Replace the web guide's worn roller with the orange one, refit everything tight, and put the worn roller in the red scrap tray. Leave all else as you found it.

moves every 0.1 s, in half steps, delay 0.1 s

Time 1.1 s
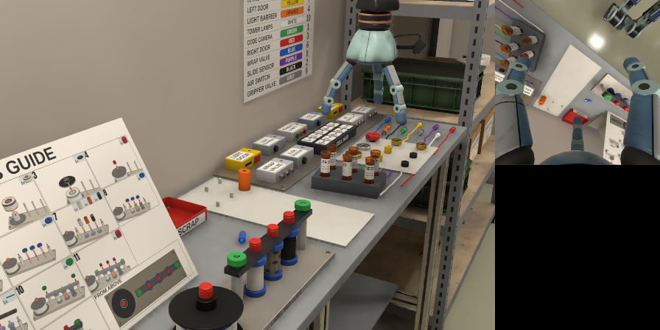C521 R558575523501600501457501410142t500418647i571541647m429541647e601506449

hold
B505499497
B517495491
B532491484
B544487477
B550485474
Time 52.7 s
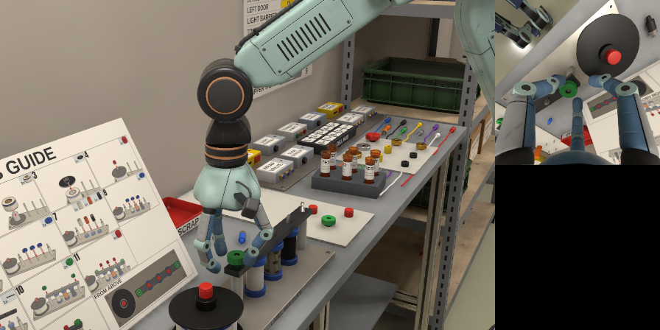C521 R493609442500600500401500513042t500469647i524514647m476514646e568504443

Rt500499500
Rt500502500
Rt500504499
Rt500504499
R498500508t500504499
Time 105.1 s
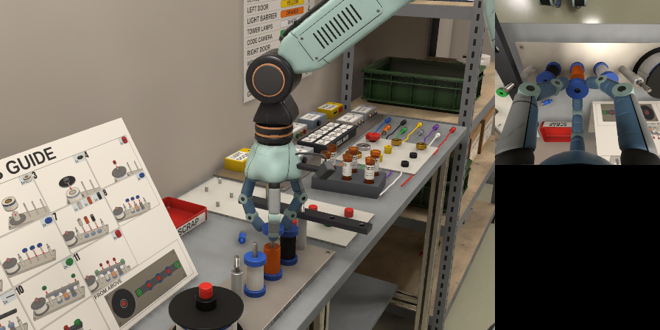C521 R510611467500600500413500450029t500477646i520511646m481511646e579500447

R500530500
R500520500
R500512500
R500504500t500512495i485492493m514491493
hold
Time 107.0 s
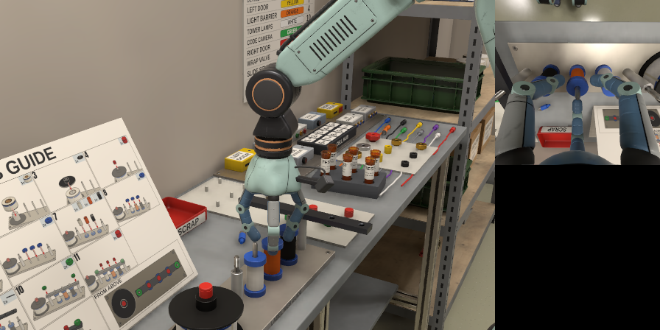C521 R510615467500600500413500450045t500469647i526515646m473515646e577501448

R518440527
R532448552500498500500
R538470562500490500500
R537490563500478500500
R534502559500450500500
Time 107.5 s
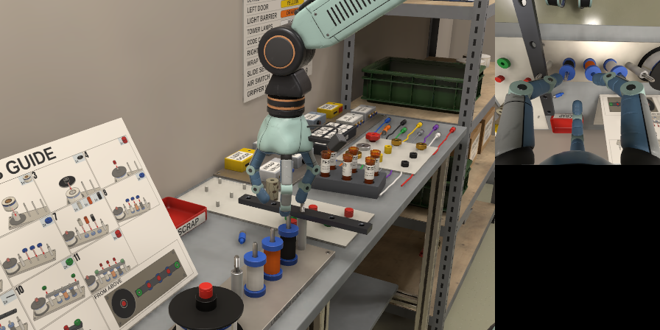C521 R516601476499600500415499447053t500465647i530517646m470517646e586498446

R531510549502426501500
R523518537502438499500
R513520522502466499500
R504514509502486501500
hold
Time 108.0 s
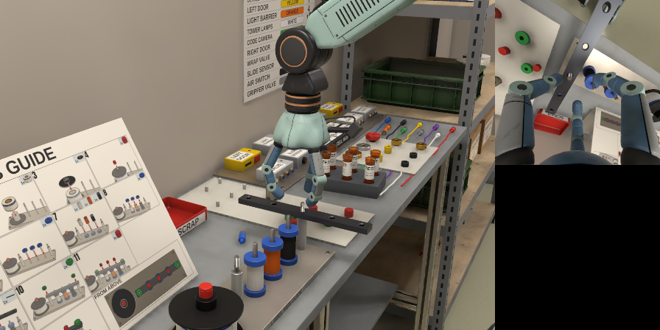C521 R523605488500600500448500414053t500465647i530517646m470517646e586498448

hold
hold
R500510500
R500522500
R500530500
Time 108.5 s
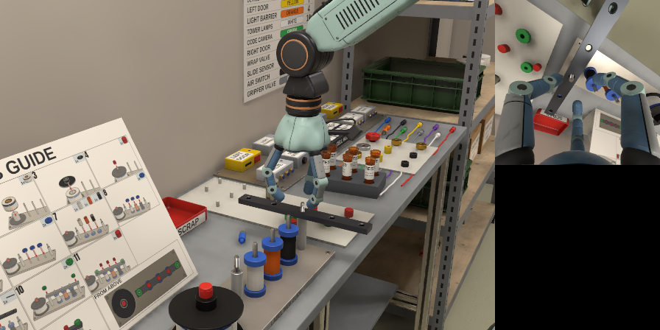C521 R523606488500600500449500414053t500465647i530517646m470517646e585498448

R500534500
R500530500
R500522500
hold
hold
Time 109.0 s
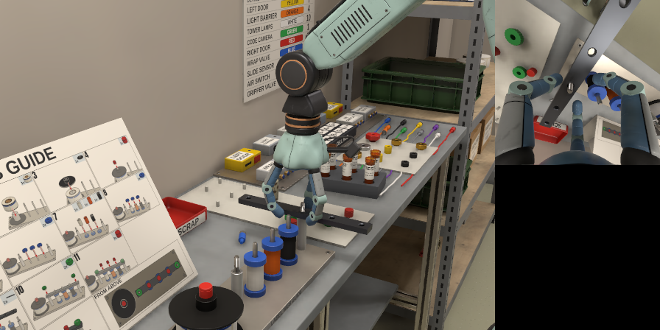C521 R523614488500600500449500414053t500465647i530517646m470517646e582500451

hold
Rt500505500i496498500m504498500
hold
Rt500505500
Rt500500499i496498501m503498501
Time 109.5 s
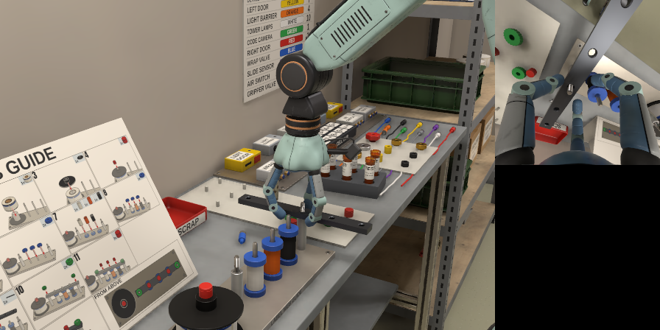C521 R523614488500600500449500414047t500469647i527516646m473516646e582499451

Rt500500499i496498500m503498500
Ri496498500m504498500
Rt500499500i495497500m505498500
Rm504498500
Ri496497500m504498500
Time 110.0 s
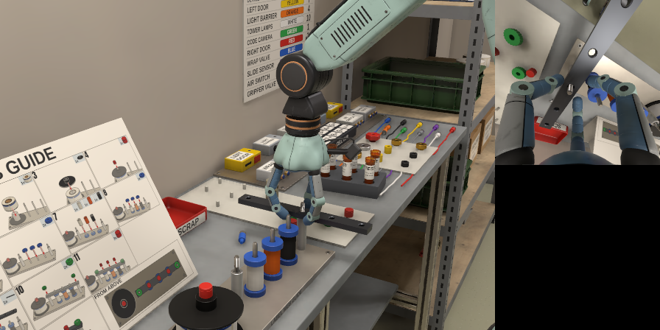C521 R523614488500600500449500414039t500467646i521512647m479513647e582499451

Ri495497500m504497500
Ri495497500m504497500
Ri495497500m504497500
Ri495497500m504498500
Ri495497500m504498500
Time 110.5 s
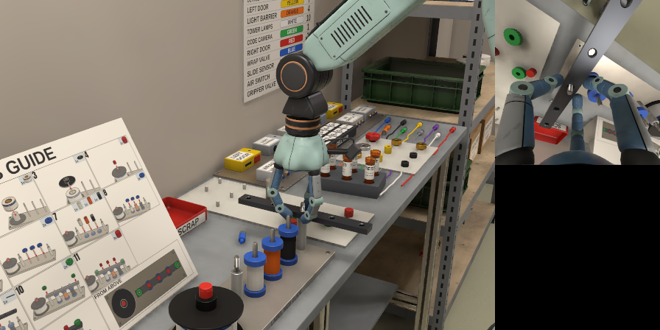C521 R523614488500600500449500414029t500467646i515508647m484509647e582499451

Ri495497500m505498500
Ri499499499m505497500
Ri500500499m505497500
Rm505497499
Rm505496499
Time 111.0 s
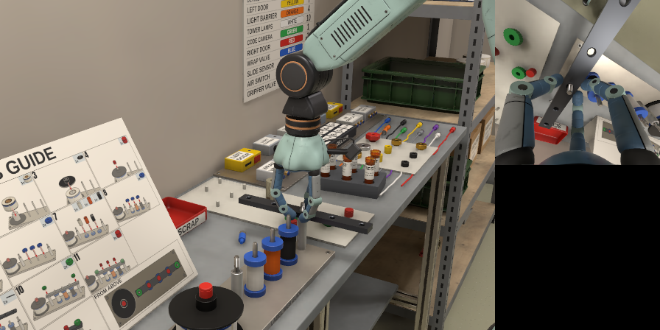C521 R523614488500600500449500414024t500467647i512507647m489507647e582499451

Rm505496499
Rm505496499
Rt500502500i498499499m503497498
Rt500507498i492495496m508494494
Rt500512496i487492492m514491490
Rt500513496i487492492m514489490
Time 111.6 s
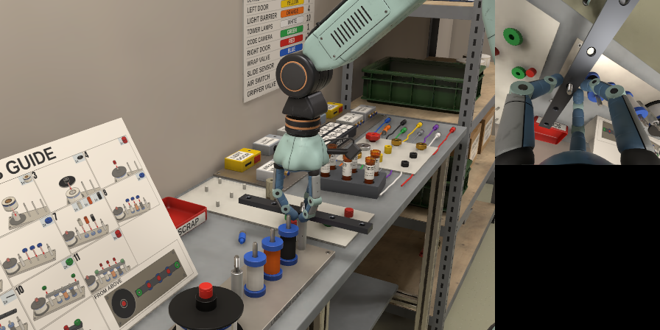C521 R523614488500600500449500414020t500467647i510506645m494506647e582499451

R500496500t500513496
R501492498i489493493
R500490500
R500484500m511490492
R500474500
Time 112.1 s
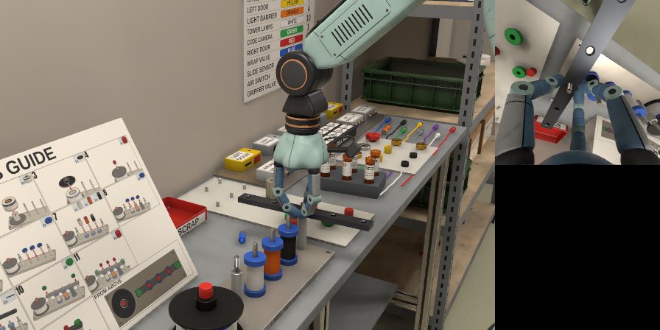C521 R523613488500600500449500414016t500468646i508505644m496505645e582499450

R500468500
R500466500
R500474500
R500488500
R500496500
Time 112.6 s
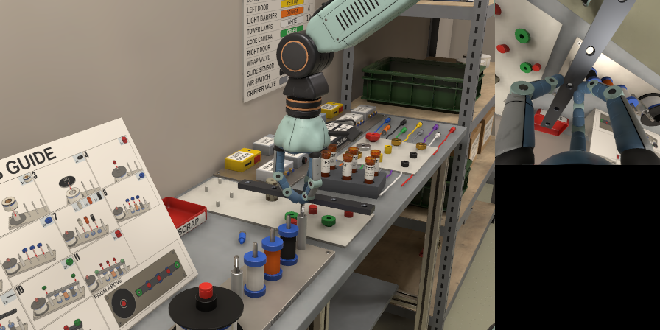C521 R523605488500600500449500414016t500468646i508505644m496505646e586498448

hold
Rt500513496m510489492
R495498495501510498500
R489494487501532498500
R483494479500550500500
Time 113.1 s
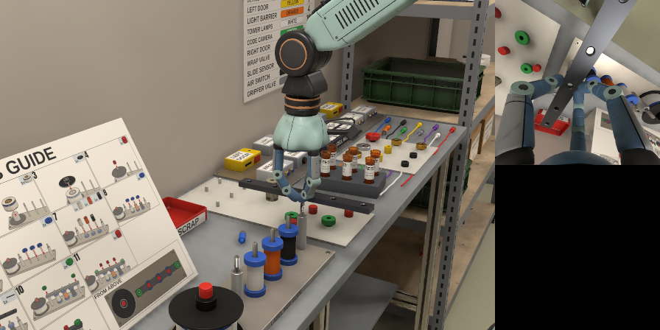C521 R523605487500600500444501417016t500468646i507505644m496505646e586498448

R480498474500560500500
R478500474500562500500
R478500474500562500500
R478500472500564500500
R478498472500562500500
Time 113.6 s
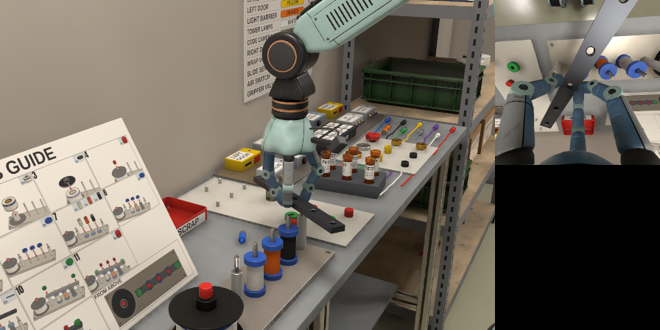C521 R517604480500600501408501461016t500468646i507505644m496505646e584498448

R478498474500562500500
R478500474500562500500
R478500474500564500500t500514495m509489492
R478500474500562500500
R479504476500560500500
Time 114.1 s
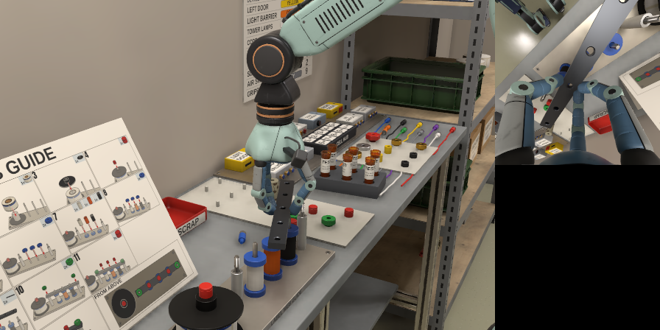C521 R510604472501600501403500526016t500468646i507505644m495505646e581499447

R483510479500556500500
R489510485500542500500
R495504495500520500500
hold
hold
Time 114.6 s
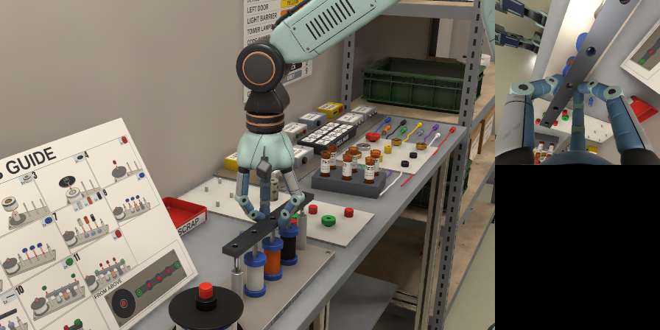C521 R508606469501600501416500554016t500468646i507505644m495505646e579500448

R501502498500498500500
R501506498500496500500
R500510500500496500500m509489493
R500514500
R500518500
R500522500
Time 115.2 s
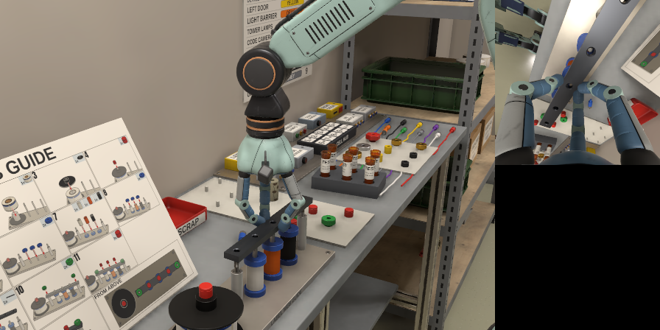C521 R508609468501600501414500552016t500468646i507505644m495505646e577501448

R500524500
R500522500
R502512501
hold
R500502500
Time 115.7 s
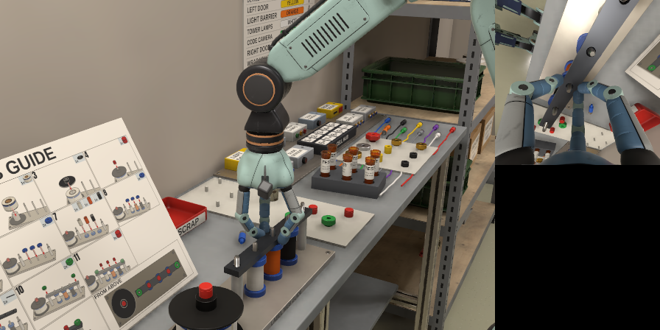C521 R508614468501600501414500552015t500468646i507505644m495505646e575501449

hold
Rm508489493
Rt500512496i491494495m508492495
Rt500505499i496498498m503496498
Rt500499500i501500500m499500500
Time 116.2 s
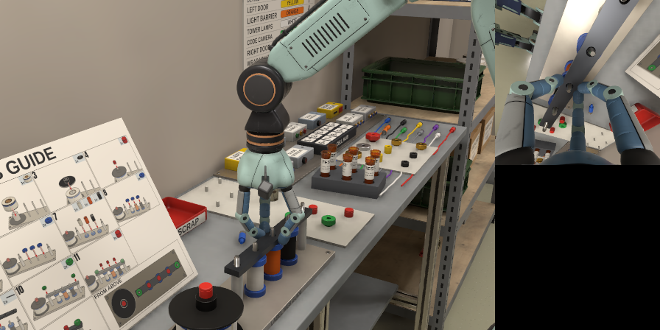C521 R508614468501600501414500552016t500468646i507505644m495505646e575501449

Rt500497500i502501500m497501500
Rt500496500i504502500m496502500
Rt500488500i519511502m478511501
Rt500490500i519511502m470515500
Rt500496500i516509502
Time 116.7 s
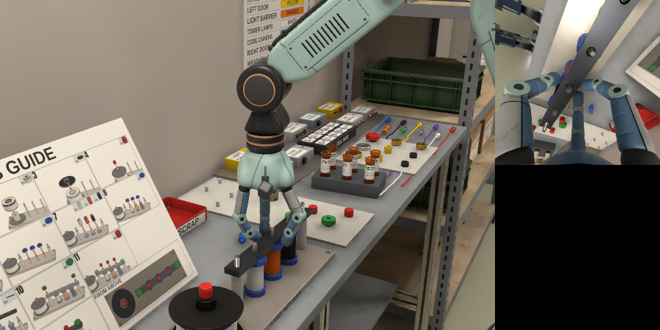C521 R508614468501600501414500552047t500456647i522513646m478513646e575502449

Rt500504500m490505500
R500488500t500508500i504502500m500500501
R500472500t500503500i497498500m501499501
R503456511t500512500i496497500m505497501
R507446527t500505500m504498500
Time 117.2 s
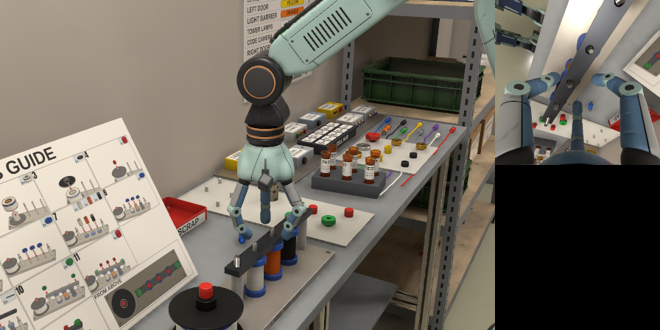C521 R508610469501600501414500552055t500461647i528516647m468518646e576501448

R516452556t500505500m504498500
R524472583500496500500t500501500m501499500
R525488593500464500500t500506498i494497498m506497498
R526498591500424500500t500502499i498499499m502499499
R525504587500400500500t500506499i493496498m508496498
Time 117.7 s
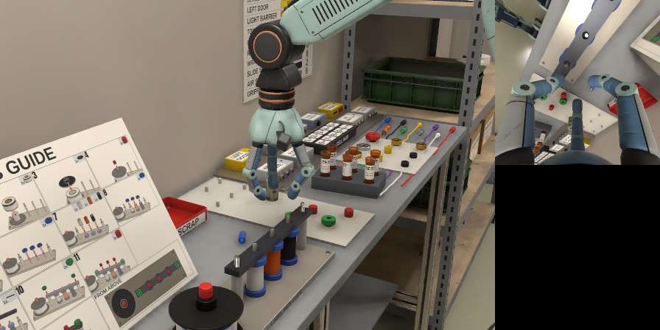C521 R513601488500600501406500534040t500471646i523513646m474515646e580500450

R524510583500396500500t500499501i501500501m500500501
R524516583502394501500t500504499i495497498m505497498
R524524581502396501500t500499501i505503501m498501501
R522536576502394501500t500499501m498501501
R519550569502394501500
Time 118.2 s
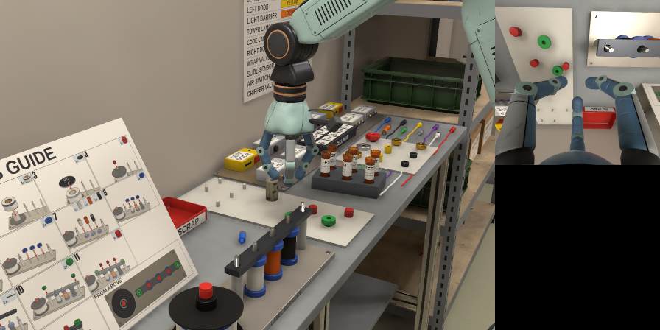C521 R519606510500600500419500441035t500473646i521512645m478513645e577503458

R514562555502396501500
R511568538502404501500
R507562520502428501500
R504548509502458501500
R503528503500480500500
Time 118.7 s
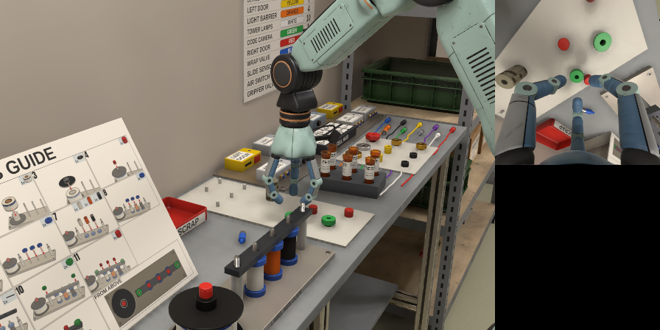C521 R522622522500600500489500401041t500472647i525514646m476514646e571509469

hold
hold
hold
hold
R498516499
R498532499
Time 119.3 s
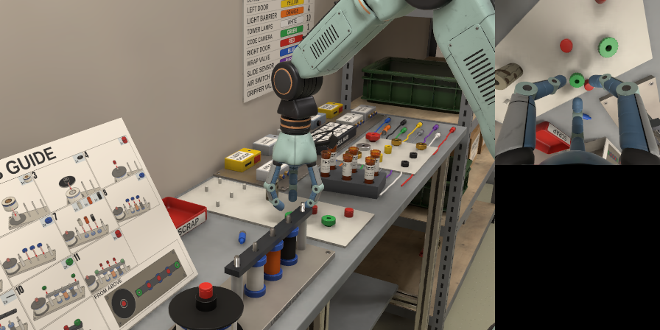C521 R523624522500600500494500400041t500472647i525514646m476514646e569510470

R498534499
R500528500
R502518501
hold
hold
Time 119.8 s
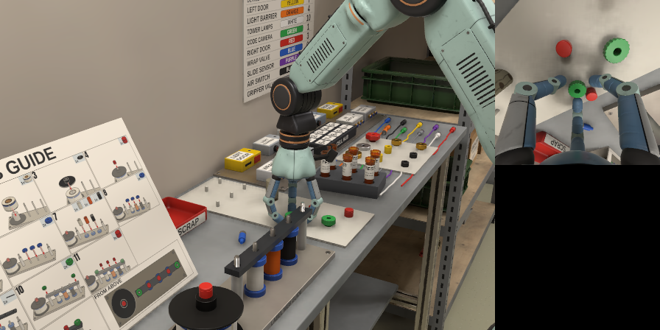C521 R522631522500600500494500400041t500472647i525514646m476514646e567513473

Rt500506500i496498500m504498500
hold
Rt500506500m504498500
Rt500506500i496498500m504498500
Rt500505500i497498500m504498500
Rt500506499i496498500m504498500
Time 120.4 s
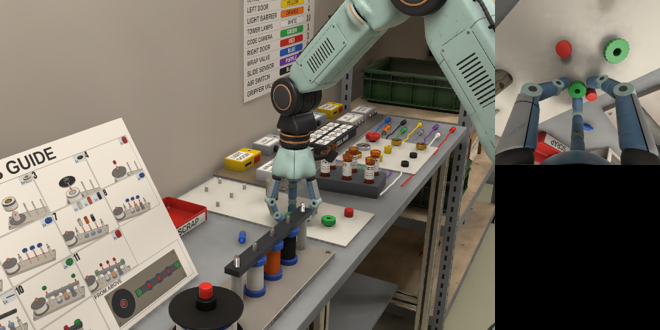C521 R522631522500600500494500400029t500479647i521512646m480512646e567513473

Rt500501499i496498500m500499500
Rt500504498i496497498m505497498
Rt500511495i488493494m513492493
Rt500513494i486491492m516490491
R500498500m515491492
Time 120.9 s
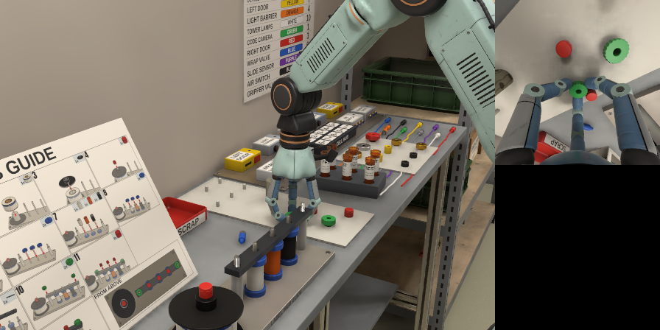C521 R522631522500600500494500400023t500482646i518510646m482511646e567513473

R500490500i486492493
R500480500
R500474500m514491493
R500472500
R500482500
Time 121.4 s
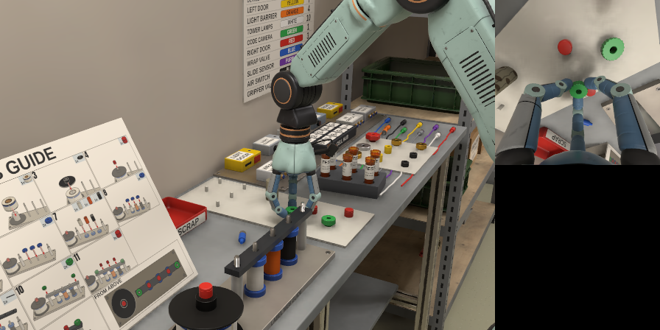C521 R522628522500600500494500400023t500483646i518510646m483511646e568512471

hold
hold
R498484499
R497462495500498500500
R493440480500492500500
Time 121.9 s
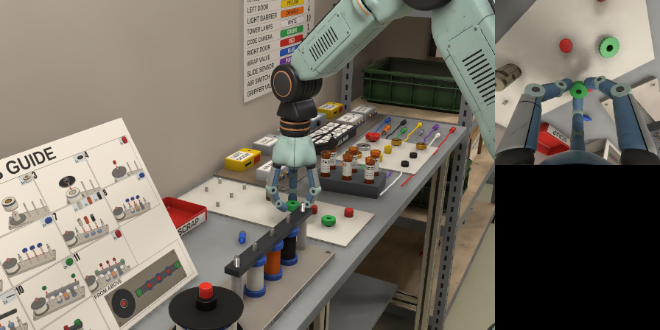C521 R522624522500600500494500400023t500483646i518510646m483511646e569510470

R487426463500484500500
R478424434500474500500
R469436411500470500500t500513494i483492491m516489491
R463454395500468500500t500515493i481491490m518488490
R461470387498466499500t500517492i480489488m520487488
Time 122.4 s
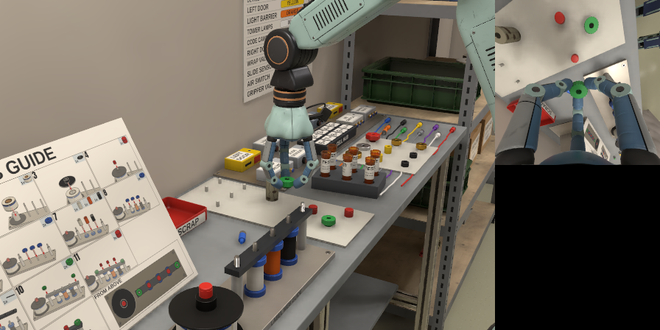C521 R518606508500600501512501401023t500483646i518510646m483511646e576503458

R460484384498466499500
R460492384498466499500t500516492
R459498382498466499500
R460502382498468499500
R459502380498470499500
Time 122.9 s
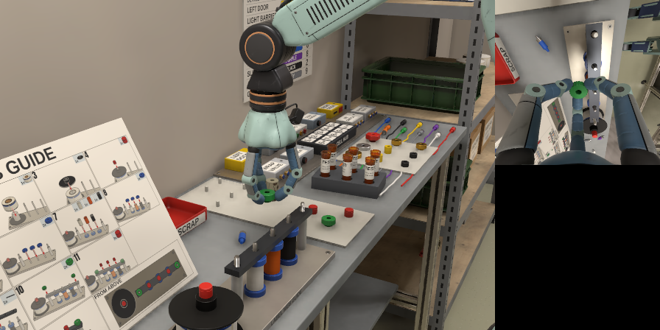C521 R506601473500600501545501411022t500483646i517510645m483510646e579500448

R460502382498476499500
R464506393498486499500
R469512411
R479520439
R488524466
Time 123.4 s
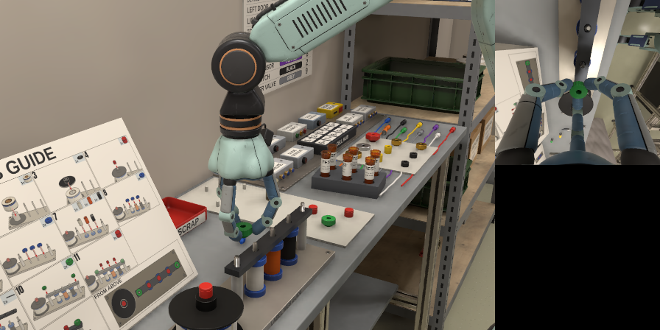C521 R497602447501600502558501419022t500483646i517510645m483510646e574501444

R495516486
R499506498498500501500
hold
hold
R500510500t500517491i480488488m522487487
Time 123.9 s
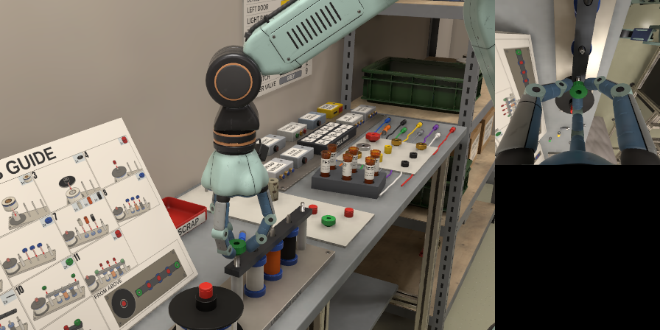C521 R496605443500600500558500419022t500483646i517510645m483510646e572502443

R500518500t500518491i479487487
R500522500m523486486
R500518500500504500500
R500512500500520500500
R500504500500540500500
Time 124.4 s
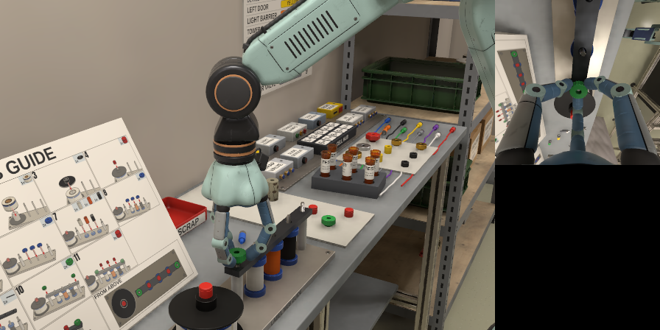C521 R496610443500600500557500418022t500483646i517510645m483510646e570503443

R502502501500564500500
R502502501500584500500i477489487m521485487
R502504501501600498500
R502502499501608498500
R502502499501614498500
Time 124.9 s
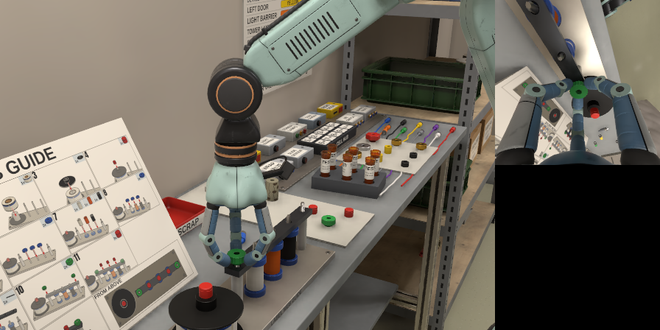C521 R496610443500600500486500401022t500483646i517510645m483510646e570503443

R502502499500616500500
R501502498500614500500
R501502498500614500500
R501502498501614498500
R501502498501608498500
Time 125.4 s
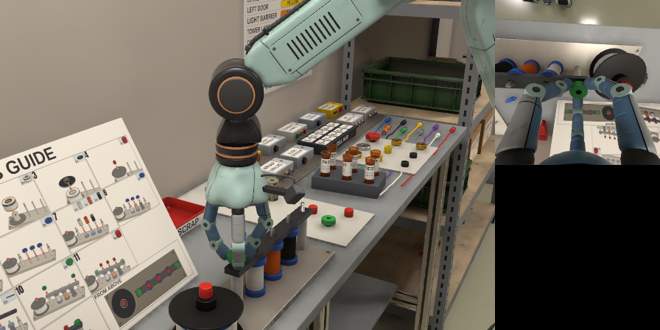C521 R497610442500600500410500456022t500483646i517510645m483510646e571502443

R501502498500568500500
R500502500
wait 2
Rt500509496i488494494m512492494
Rt500501500i499500500m501500500
Rt500498500i502501500m498501500
Rt500496500i503502500m497502500
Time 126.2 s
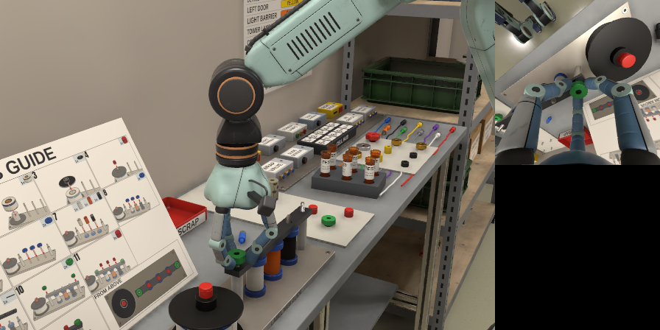C521 R497610442500600500400500505024t500482647i519511646m482511646e571502443

Rt500490500i507504500m493503500
Rt500490500i508504500m492504500
Rt500494500i503502501m496502501
hold
R492498498
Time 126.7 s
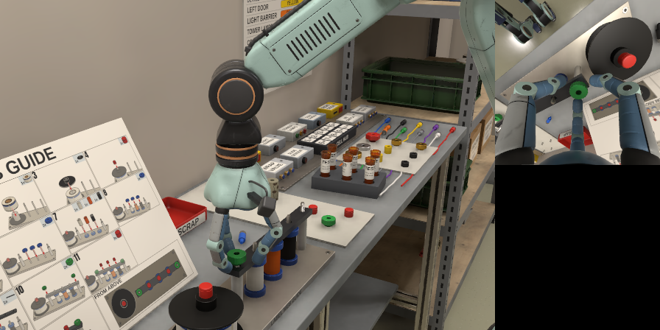C521 R497610442500600500400500505042t500472647i526515646m475515647e570503443

R481496495
R476496490
R479498484
R478500482
R469500486t500504499
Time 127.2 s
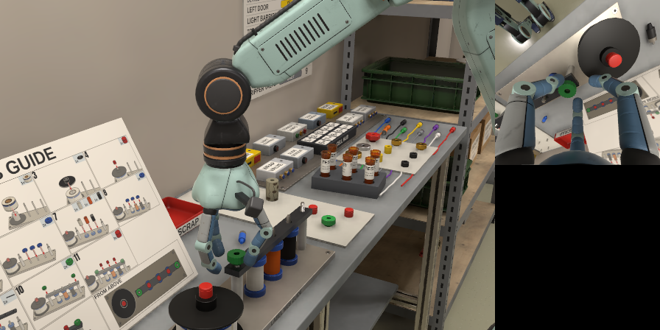C521 R492609440500600500400500505043t500468647i524514647m475515647e567504443

R464500497t500505499
R462500513t500507499
R469502531t500508498
R486502546t500507498
R510502542
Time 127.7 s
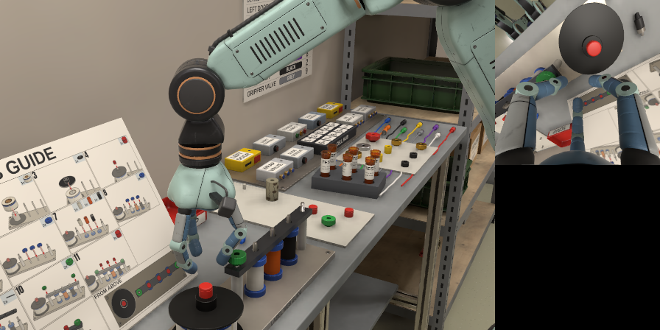C521 R484609443500600500400500506038t500476645i524514647m475515647e561508444

R528500528500500500500t500499500
R536500512t500496501
R536500497t500493502
R534500482t500490503
R525500469t500489504
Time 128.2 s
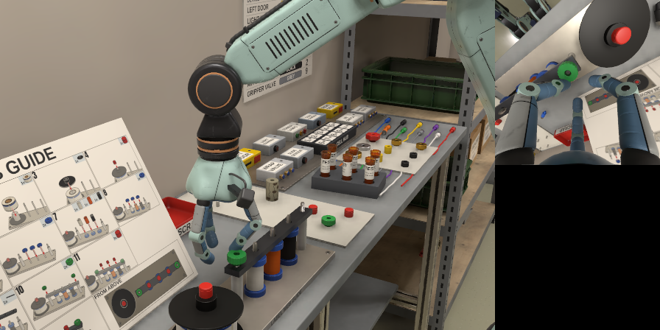C521 R492609447500600500400500505037t500477645i524514647m475515647e567504444

R511502457t500490503
R492502459
R478502472
R471500486t500501500
R466500497t500504499
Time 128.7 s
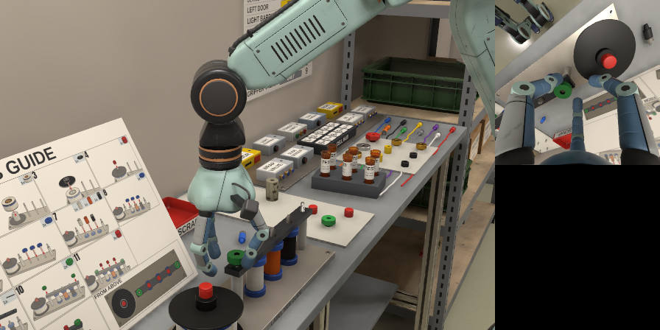C521 R490610438500600500400500506046t500464648i524514647m475515647e565505442

R462500511t500507499
R470502529t500509498
R486500546t500510497
R510500550t500505498
R528500534
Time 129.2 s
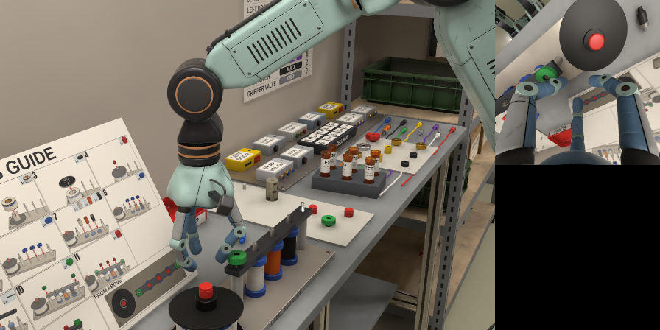C521 R484610444500600500400500507039t500475645i524514647m475515647e561508443

R536500512t500498501
R536500497t500495502
R533502484t500491503
R527502468t500488504
R514502456t500488504
